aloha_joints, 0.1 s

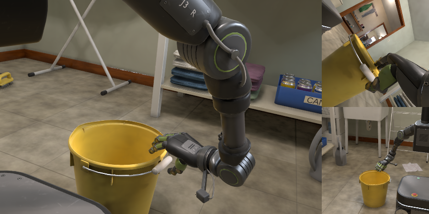R joints 61 32 22 44 -114 80 9, 432 -157 253, 36 56 -75, 8 78 62, 57, tips 16 13 113, 25 85 113, 6 88 114, -11 88 111, -29 88 96. Torso joints 353. Camera -225 -384 661, 88 33 -35, 39 -91 11
[1.072, 0.563, 0.378, 0.764, -1.981, 1.400, 0.152, 0.68, 0.016, 0.013, 0.113, 0.025, 0.085, 0.113, 0.006, 0.088, 0.114, -0.011, 0.088, 0.111, -0.029, 0.088, 0.096, 0.353]

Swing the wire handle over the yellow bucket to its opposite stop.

[1.000, 0.514, 0.397, 0.671, -1.953, 1.397, 0.168, 0.68, 0.016, 0.013, 0.113, 0.025, 0.086, 0.113, 0.006, 0.087, 0.114, -0.011, 0.088, 0.111, -0.028, 0.088, 0.095, 0.353]
